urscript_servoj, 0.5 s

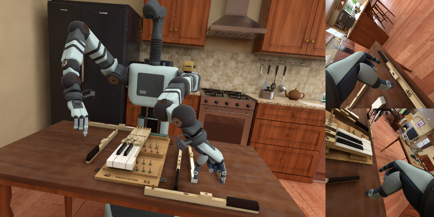R joints 143 25 9 111 -6 -10 -56, 512 -178 127, 0 1 -100, 71 70 0, 43, tips 12 1 104, 13 77 105, 6 36 62, -8 33 56. L joints 96 -10 -7 26 66 -59 38, 631 294 89, -1 0 -100, 0 -100 0, 43, tips 12 -2 104, 13 -77 105, 6 -37 62, -9 -34 55. Torso joints 686. Base. Camera 1175 195 410, -97 -11 -23, -13 99 10
servoj([2.4913, 0.4362, 0.1496, 1.9398, -0.1064, -0.1798, -0.9734]) # right
rq_move(119) # right
set_thumb([0.012, 0.001, 0.104]) # right
set_index([0.013, 0.077, 0.105]) # right
set_middle([0.006, 0.036, 0.062]) # right
set_ring([-0.008, 0.033, 0.056]) # right
servoj([1.6691, -0.1774, -0.1261, 0.4557, 1.1587, -1.0255, 0.6583]) # left
rq_move(120) # left
set_thumb([0.012, -0.002, 0.104]) # left
set_index([0.013, -0.077, 0.105]) # left
set_middle([0.006, -0.037, 0.062]) # left
set_ring([-0.009, -0.034, 0.055]) # left
set_torso([0.686])
set_base([0.000, 0.000, 0.0000])

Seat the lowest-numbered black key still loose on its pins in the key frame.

rq_move(121) # right
set_thumb([0.013, 0.001, 0.104]) # right
set_ring([-0.008, 0.033, 0.055]) # right
servoj([1.6266, -0.1764, -0.1471, 0.4393, 1.1195, -1.0300, 0.7134]) # left
set_index([0.013, -0.078, 0.105]) # left
